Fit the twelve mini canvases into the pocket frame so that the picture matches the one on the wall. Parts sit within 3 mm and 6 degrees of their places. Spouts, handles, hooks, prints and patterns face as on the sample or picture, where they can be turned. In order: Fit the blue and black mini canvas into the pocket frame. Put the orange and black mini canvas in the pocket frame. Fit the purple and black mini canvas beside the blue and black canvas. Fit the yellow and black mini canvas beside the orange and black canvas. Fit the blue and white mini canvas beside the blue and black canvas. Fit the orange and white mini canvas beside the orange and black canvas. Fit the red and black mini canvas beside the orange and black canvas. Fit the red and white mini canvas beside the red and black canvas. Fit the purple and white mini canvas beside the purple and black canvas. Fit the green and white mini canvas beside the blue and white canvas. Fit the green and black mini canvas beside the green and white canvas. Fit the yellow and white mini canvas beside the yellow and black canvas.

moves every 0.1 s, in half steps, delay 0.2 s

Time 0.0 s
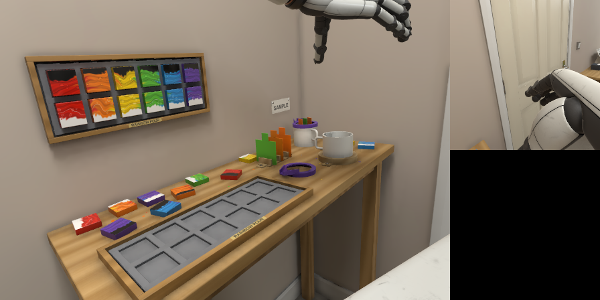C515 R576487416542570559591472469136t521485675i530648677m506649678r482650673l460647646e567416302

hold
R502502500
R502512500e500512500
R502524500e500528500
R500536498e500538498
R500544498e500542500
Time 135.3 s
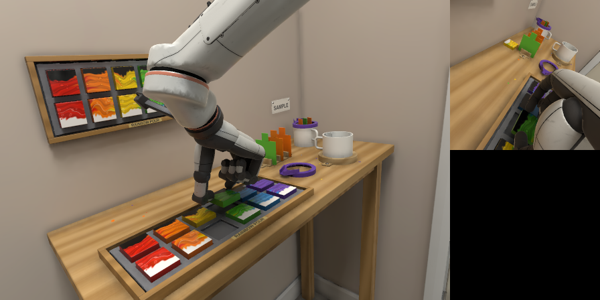C515 R492560385484598513565500576027t523532655i524597656m509564589r486561580l469560572e565457297

R497508505490500500500
R492518510481500498500
R494520509483500495500
R499514504489498498500
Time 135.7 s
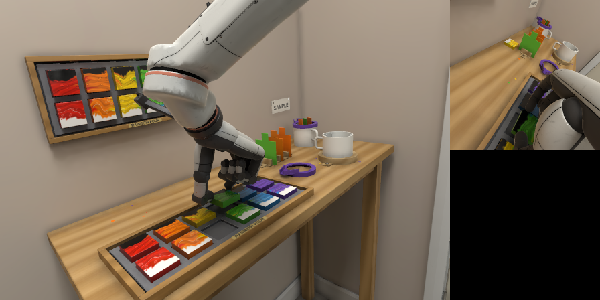C515 R492560385484598510565502576027t523532655i524597656m509564589r486561580l469560572e564457298

R501506506
R501504506504500501500
R500502502513502504500
R501502496520502506500
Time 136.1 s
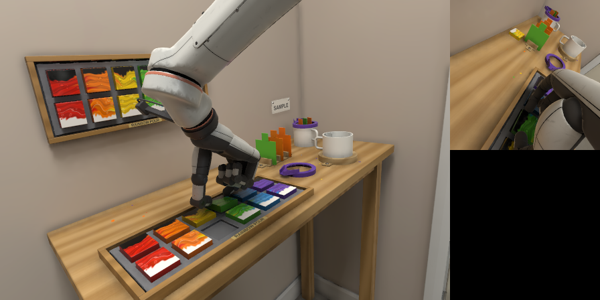C515 R491564386486599501564508576027t523532655i524597656m509564589r486561580l469560572e560458302

R501502496513500506500
hold
hold
hold
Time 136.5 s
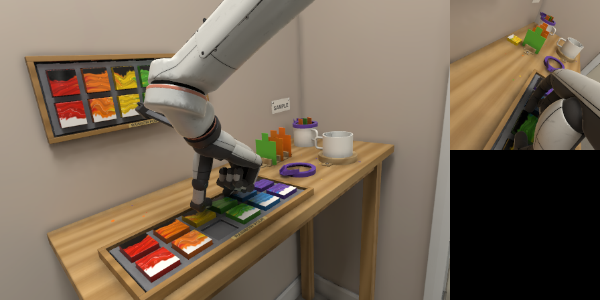C515 R490565387483598511565502576027t523532655i524596656m509564589r486561580l469560572e562458300

hold
Rt500503500i501496499
Rt500501500i500499500
R502498500t500499500i500501500
Rt500498500i500502500
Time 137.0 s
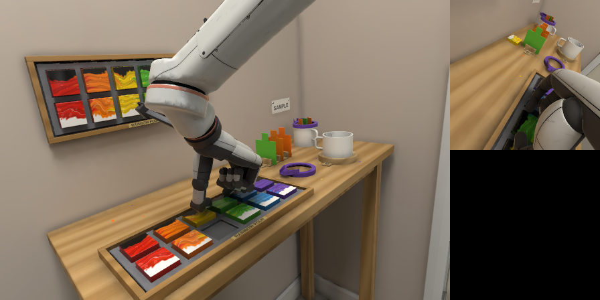C515 R490565387483598511565503576027t523532656i524596656m509564589r486561580l469560572e562458300

hold
Rt500500499i500502500m500498507r500500504l500500503
hold
R502498498t500502499m500499507r500500504l500500504
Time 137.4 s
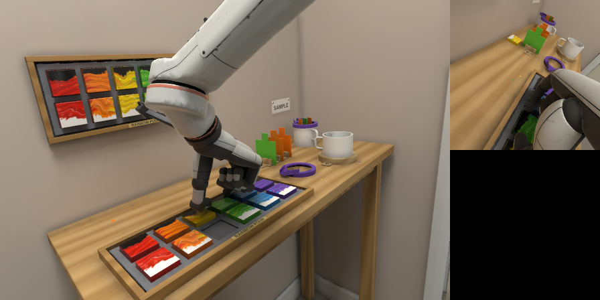C515 R490565387483598511565503576029t523531656i524598656m509564589r486561580l469560573e562458300

R502494498m500500507r500496505l501498504
R502486498m500500507r500497506l500499504
R500470500t500501500m500500506r500500505l502496505
R500452500m500500504r500501504l501498504
